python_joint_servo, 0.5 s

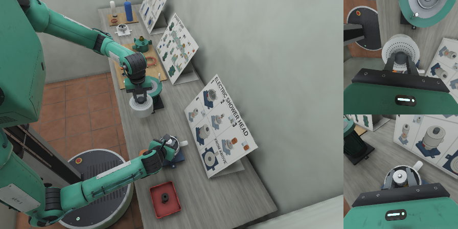R joints -2 10 -9 98 50 -52 128, 554 -123 94, 54 63 -56, 76 -65 1, 31. L joints 40 24 -61 113 -131 108 156, 456 63 222, 0 -1 -100, 100 -8 0, 33. Torso joints 844. Base. Camera 423 -547 915, 18 57 -81, 96 -26 3
right.servo_j([-0.041, 0.179, -0.165, 1.705, 0.878, -0.914, 2.228])
right.gripper.move(0.031)
left.servo_j([0.704, 0.411, -1.057, 1.975, -2.286, 1.891, 2.723])
left.gripper.move(0.033)
torso.move(0.844)
base.move(0.000, 0.000, 0.000)

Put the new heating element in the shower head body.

right.servo_j([-0.037, 0.189, -0.176, 1.693, 0.887, -0.899, 2.229])
right.gripper.move(0.001)
left.servo_j([0.705, 0.410, -1.057, 1.971, -2.285, 1.891, 2.721])
left.gripper.move(0.000)
